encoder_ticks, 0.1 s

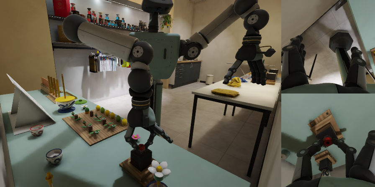R joints 102 23 -113 90 -69 12 55, 561 -111 99, -1 4 -100, -22 97 4, 18, tips 0 -20 145, 23 101 131, 0 16 147, -23 101 131. L joints -17 136 25 122 -65 37 -123, 433 332 305, 0 0 -100, 0 -100 0, 126, tips 0 76 145, 23 -74 147, 0 -74 147, -23 -74 147. Torso joints 663. Base. Camera 997 -157 412, -96 9 -27, 9 100 2
3205,2304,758,3072,1259,2182,2668,18,0,-20,145,23,101,131,0,16,147,-23,101,131,1858,3592,2338,3431,1307,2466,652,126,0,76,145,23,-74,147,0,-74,147,-23,-74,147,663,0,0,2048

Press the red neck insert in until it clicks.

3207,2304,760,3073,1257,2184,2669,2,0,-1,137,23,95,136,0,-7,135,-23,95,136,1858,3592,2338,3431,1307,2466,652,126,0,76,145,23,-74,147,0,-74,147,-23,-74,147,663,0,0,2048
